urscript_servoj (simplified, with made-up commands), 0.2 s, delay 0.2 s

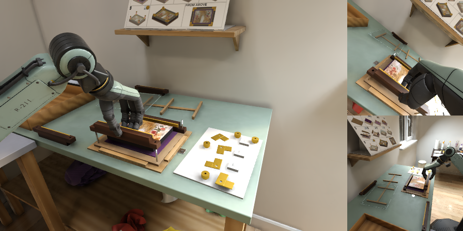R joints 65 -15 135 23 -91 -35, 302 -253 101, -1 0 -100, 91 -41 -1, 17, tips 19 38 148, 27 74 149, 6 74 149, -16 73 145. Torso joints 681. Base. Camera -224 -425 411, 89 4 -46, 2 -100 -3
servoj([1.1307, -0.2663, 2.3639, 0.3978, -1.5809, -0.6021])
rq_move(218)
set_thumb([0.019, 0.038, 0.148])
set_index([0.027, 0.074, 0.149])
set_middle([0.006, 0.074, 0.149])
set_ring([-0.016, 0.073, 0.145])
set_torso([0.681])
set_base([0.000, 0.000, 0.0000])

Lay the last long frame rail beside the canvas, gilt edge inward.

servoj([1.1318, -0.2788, 2.3420, 0.3984, -1.5495, -0.6164])
rq_move(251)
set_thumb([0.017, 0.057, 0.143])
set_index([0.027, 0.063, 0.147])
set_middle([0.006, 0.068, 0.147])
set_ring([-0.016, 0.070, 0.145])
set_base([0.000, 0.000, 0.0001])
